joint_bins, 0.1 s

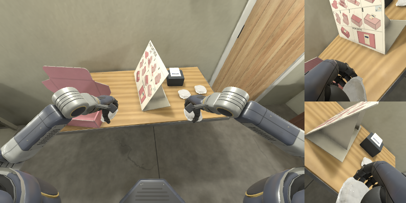R joints 65 73 -82 126 53 -80 46, 430 -186 915, 0 0 -100, 98 19 0, 69, tips 15 5 124, 21 89 126, 4 89 125, -13 86 121, -27 86 109. L joints 64 62 -76 126 49 -88 39, 428 194 914, 0 0 -100, -99 17 0, 70, tips 15 -4 124, 21 -88 125, 4 -90 125, -13 -86 122, -27 -85 109. Torso joints 507. Base. Head 0 49. Camera 111 0 1366, 66 0 -75, 0 -100 0

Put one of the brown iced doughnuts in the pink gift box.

128 128 128 128 128 128 128 175 128 128 128 128 128 128 128 128 128 128 128 128 128 128 128 128 128 128 128 128 128 128 178 128 128 128 128 128 128 128 128 128 128 128 128 128 128 128 128 124 154 127 128 128
